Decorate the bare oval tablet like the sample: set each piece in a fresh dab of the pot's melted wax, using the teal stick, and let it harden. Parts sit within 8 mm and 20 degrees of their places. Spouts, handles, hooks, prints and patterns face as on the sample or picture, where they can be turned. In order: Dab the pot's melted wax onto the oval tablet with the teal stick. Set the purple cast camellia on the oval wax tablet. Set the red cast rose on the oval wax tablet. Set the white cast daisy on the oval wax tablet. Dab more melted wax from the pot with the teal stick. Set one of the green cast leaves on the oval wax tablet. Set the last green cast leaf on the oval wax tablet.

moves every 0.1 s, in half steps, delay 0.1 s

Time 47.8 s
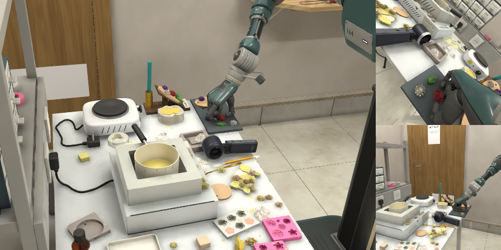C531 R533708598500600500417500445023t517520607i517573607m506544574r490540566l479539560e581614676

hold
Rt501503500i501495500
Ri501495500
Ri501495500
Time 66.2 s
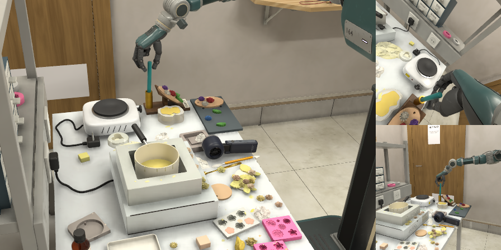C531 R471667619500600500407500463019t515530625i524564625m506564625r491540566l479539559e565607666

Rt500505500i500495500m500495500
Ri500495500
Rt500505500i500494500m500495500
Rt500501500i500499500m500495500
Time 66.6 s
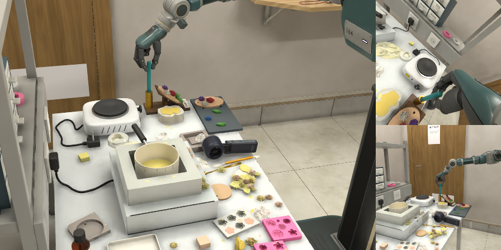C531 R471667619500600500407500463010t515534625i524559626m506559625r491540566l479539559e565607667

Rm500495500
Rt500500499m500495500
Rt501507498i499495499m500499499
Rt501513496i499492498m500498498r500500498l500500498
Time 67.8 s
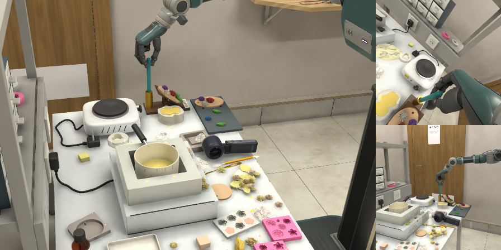C531 R471662619500600500407500463005t515536624i525557626m506555625r490540560l479540554e565606667

R503412496
R503406489500498500500e493468499
R505412465500494500500r500501498l500501498
R509426438500490500500
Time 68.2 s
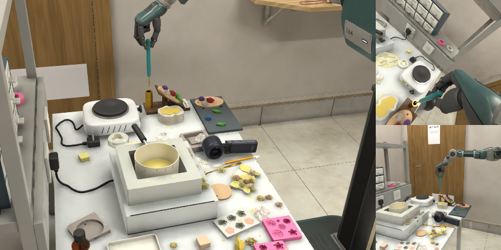C531 R471644618500600500407500462005t515536624i525557626m506555625r491540558l479541552e565601668

R512448408500486500500
R512464392500484500500r499502499
R513476385502482499500
R514476386500482500500
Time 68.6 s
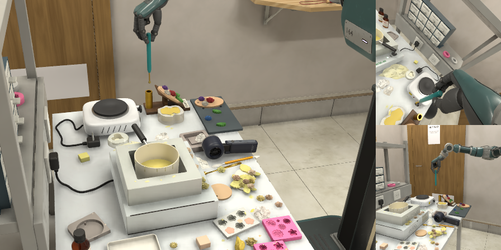C531 R473634598500600500412500453005t515536624i525557626m506555625r490541556l478541551e559598662

R514474386500482500500e461494446
R515474388500482500500e460492442
R514474386500482500500e458488434
R514478386500482500500
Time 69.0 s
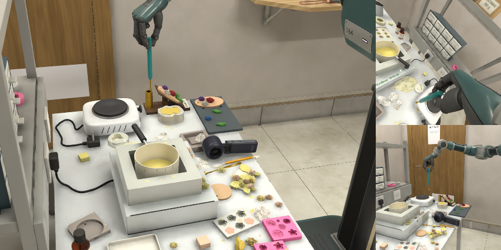C531 R475629575500600500419500442005t515536624i525557626m506555625r490542556l478541551e550597650

R514476386498484501500
R516480385498486501500t503510497r500501500
R514482386501488502500
R514484386501490502500
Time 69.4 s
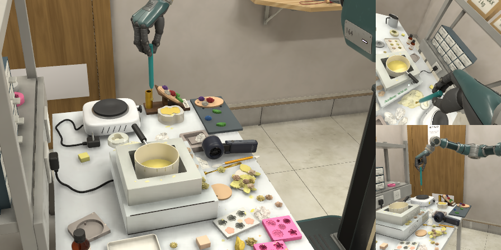C531 R477625551500600500426500433005t515536624i525557626m506555625r490543556l478541551e542595635

R515488384500492500500e479484413
R515490384498494501500
R514492386498496501500
R516494385
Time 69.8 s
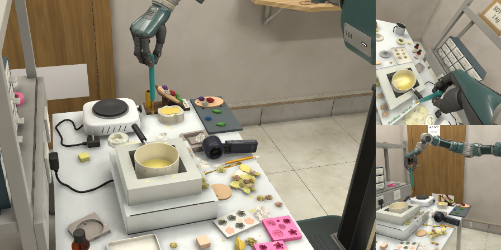C531 R479623527500600500430500429004t515536624i525557626m506554625r490543556l478541551e537593617

R516498385
R514504386
R514526403t503512497i497490497
R511552422t503513496i497490496e513514426
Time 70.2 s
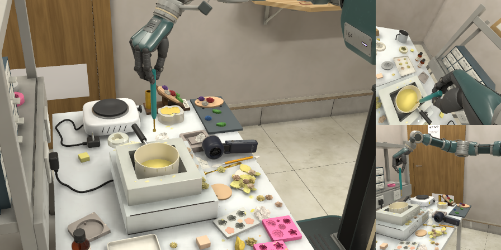C531 R481624504500600500430500429004t515536624i525557626m506554625r490543556l478541551e537591595

R506576458t503515495i497489496m499496498
R503588485t503513495m499497498
R503590501t503514495m500496498
R503576501t503510497i498490496m500499499
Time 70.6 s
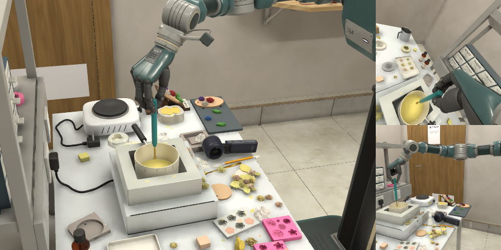C531 R482640496500600500430500429004t515537624i525557626m506554624r490543556l478541551e539597586

R504558500
R504540500m500499500
R503520498i497491497
hold
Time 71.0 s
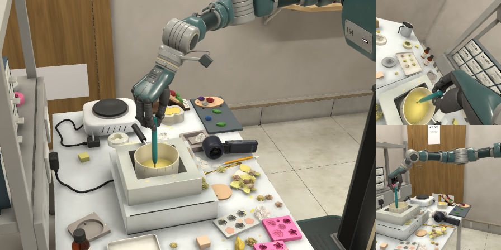C531 R482651496500600500430500429004t515536624i525557626m506554624r490543556l478541551e540604586

hold
R503498501
hold
hold
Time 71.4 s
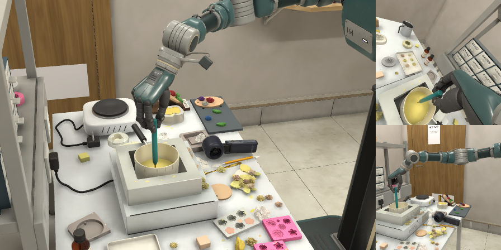C531 R482651496500600500430500429004t515537624i524558626m506554625r490543556l478541551e540605586

hold
R504498500
hold
hold
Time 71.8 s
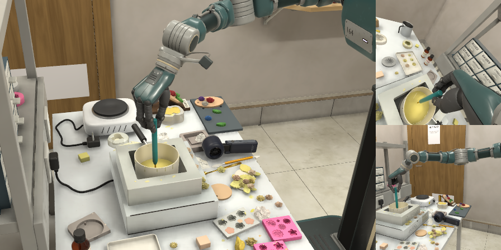C531 R482651496500600499430500429004t515537624i524558626m506554625r490543556l478541551e540605586

hold
hold
hold
R503484501t502510497
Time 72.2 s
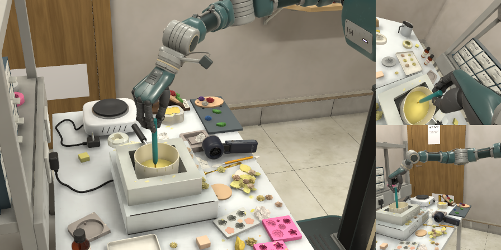C531 R482651496500600500430500429004t515537624i524558626m506554625r490543556l478541551e540605586

R503466501
R502444499e494468494
R503428498e494458494
R504408500e496450497
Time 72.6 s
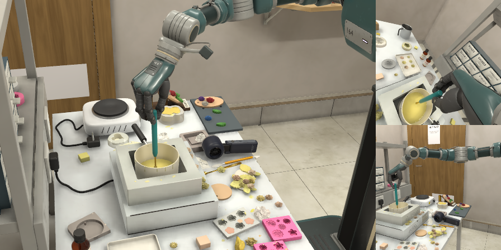C531 R481643497500600499430500429004t515537624i524558626m506554625r490543556l478541551e539601586

R507400508
R516414537502498499500
R528440569
R532468594500500500500
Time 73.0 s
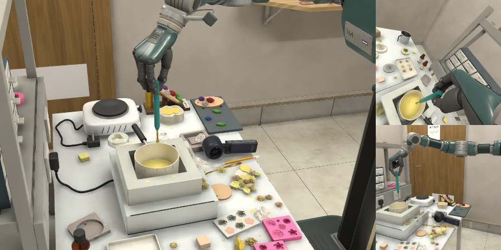C531 R484625501500600500430500428004t515537624i524558626m506554625r490543556l478541551e538592590

R537490603t502512496i497489495
R539504606t502513496i497488495m500498499
R541508605502502499500e511512609
R540512604502504499500t502514496e519506611
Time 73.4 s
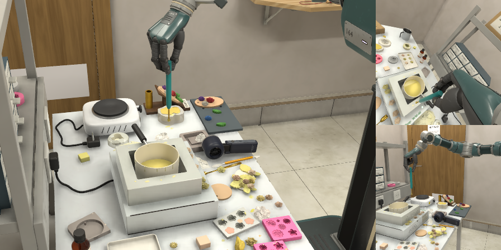C531 R491623523499600499430499429004t515537624i524558626m506554625r490543556l478541551e537593613

R540516604502504499500
R540520604501506497500
R539516602499506498500
R541524601502506499500
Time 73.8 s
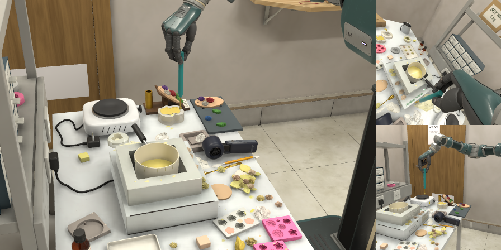C531 R499626544500600500427499432004t514537625i524558626m506554625r490543556l478541551e542595635

R541524601502508499500
R540526599502508499500
R538526600500508500500e570500591
R538526600500508500500t503511496
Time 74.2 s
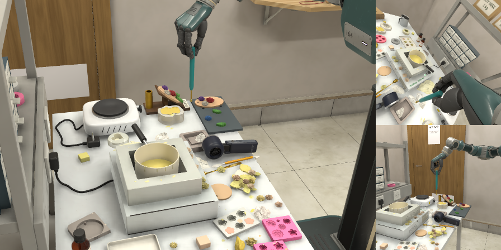C531 R507631566500600500424500435004t514537625i524558626m506554625r490543556l478541551e553598655

R538524600499508498500t503509497i498490497m500499500
R538526600501508497500
R538524600502508499500
R538526600502510499500t502509497
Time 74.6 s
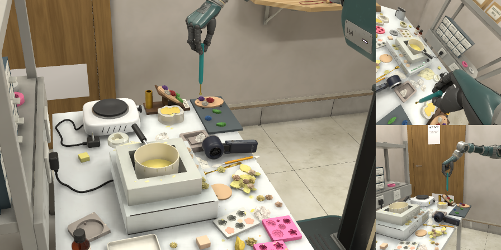C531 R515637587500600500420500440004t515537625i524558626m506555625r490543556l478541551e570597672

R538526600500510500500
R538526600500508500500
R540524599502508499500
R540524599502508499500
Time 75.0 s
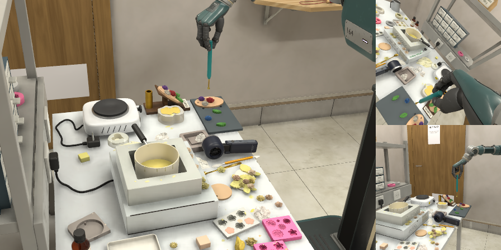C531 R523642608500600500416500445004t515536624i524557626m506554625r490543556l478541551e592592685

R537526598500508500500
R534532593500508500500e596470515
R531538584500508500500
R523548556
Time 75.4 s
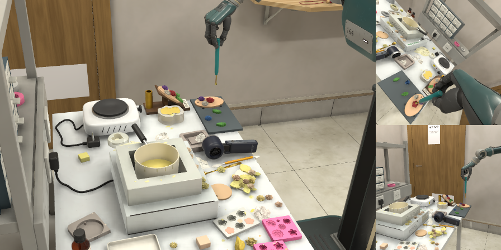C531 R530649628500600500413500450004t515536624i524557626m506554625r490543556l478541551e613584689

R515556531502502499500
R505552509
R501538502
R501520497
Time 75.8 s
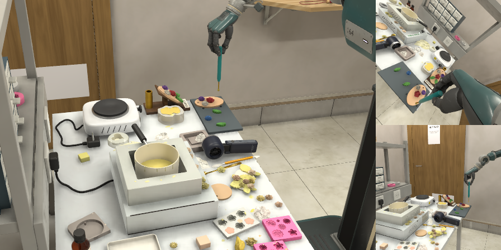C531 R533659635500600500412500452004t515536624i524557626m506554625r490543556l478541551e618582689

hold
hold
hold
hold
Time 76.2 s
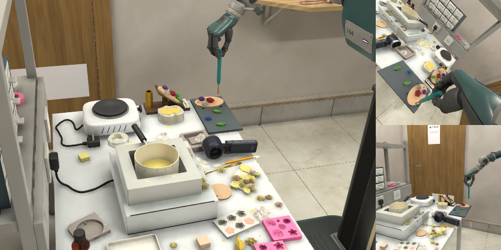C531 R533661635500600500412500452004t515536624i524557626m506554625r490543556l478541551e617582689

hold
R500498496
hold
R500500496
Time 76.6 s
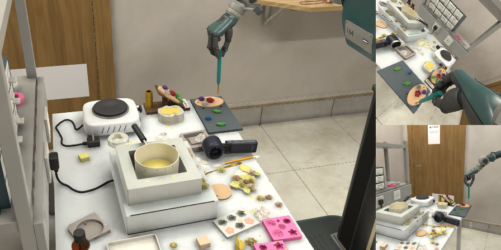C531 R532661635500600500412500452004t515536624i524557626m506554625r490543556l478541551e617583689

R503500496
hold
hold
R497500495
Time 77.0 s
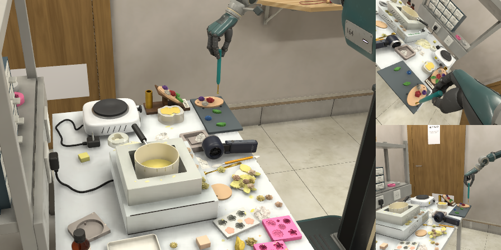C531 R532661634500600500412500452004t515536624i524557626m506554625r490543556l478541551e616583689

R493504492
R496512493
R500518496
R501516497
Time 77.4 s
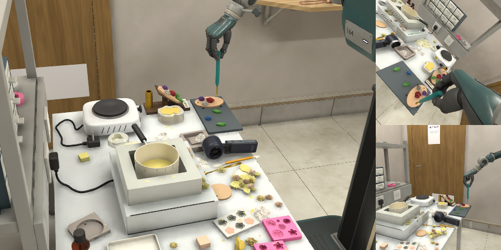C531 R531663634500600500412500452004t515536624i524557626m506554625r490543556l478541551e615583689

R501514497
R502510499
R503506498
R503502498
